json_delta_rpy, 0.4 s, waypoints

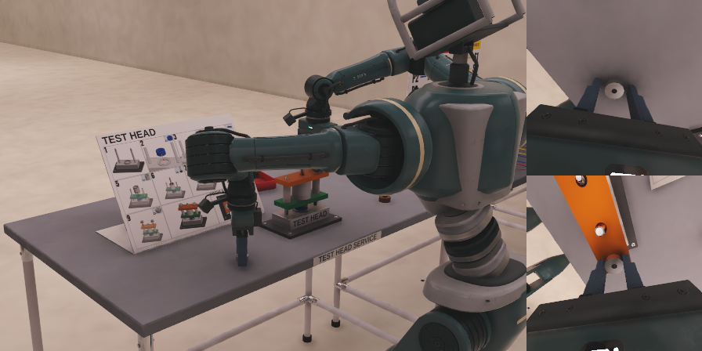R 455 -49 154, 0 0 -100, 99 -12 0, 28. L 376 283 17, 0 0 -100, 80 -60 0, 44. Base. Camera -645 1149 628, 71 -64 -30, -67 -74 0

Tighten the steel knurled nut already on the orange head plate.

{"right": {"position": {"x": 0.1, "y": 0.0, "z": 0.1}, "rotation": {"roll": 0.0, "pitch": 0.0, "yaw": 37.6}, "grip": 0.39}, "left": {"position": {"x": 0.0, "y": -0.1, "z": 0.1}, "rotation": {"roll": 0.1, "pitch": -0.1, "yaw": 0.0}, "grip": 0.03}, "base": {"forward": -0.1, "left": 0.0, "turn_left": 0.0}}
